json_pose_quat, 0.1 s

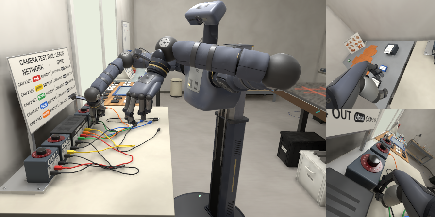R 568 -308 52, 6 -7 -100, -36 -93 5, 7, tips 15 35 124, 24 57 125, 7 57 124, -10 43 56, -22 42 51. L 495 361 301, 5 -6 -100, -82 -58 0, 33, tips 15 -22 124, 23 -71 125, 6 -71 125, -10 -40 66, -22 -39 59. Base. Camera 661 995 544, -34 -89 -31, -93 35 1
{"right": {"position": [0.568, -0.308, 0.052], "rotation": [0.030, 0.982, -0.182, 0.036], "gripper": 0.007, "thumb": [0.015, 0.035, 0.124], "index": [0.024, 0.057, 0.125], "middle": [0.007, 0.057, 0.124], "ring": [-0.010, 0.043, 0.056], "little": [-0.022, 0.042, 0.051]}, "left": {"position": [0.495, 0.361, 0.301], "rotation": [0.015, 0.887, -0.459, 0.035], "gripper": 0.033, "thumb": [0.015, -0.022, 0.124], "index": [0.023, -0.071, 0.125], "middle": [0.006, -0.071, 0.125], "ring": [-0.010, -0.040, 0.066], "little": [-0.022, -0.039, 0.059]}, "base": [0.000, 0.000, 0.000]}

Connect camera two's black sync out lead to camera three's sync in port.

{"right": {"position": [0.572, -0.309, 0.052], "rotation": [0.030, 0.982, -0.182, 0.035], "gripper": 0.000, "thumb": [0.016, 0.051, 0.118], "index": [0.022, 0.049, 0.122], "middle": [0.006, 0.050, 0.121], "little": [-0.021, 0.041, 0.052]}, "left": {"thumb": [0.015, -0.022, 0.125], "index": [0.024, -0.070, 0.125], "little": [-0.021, -0.040, 0.058]}}
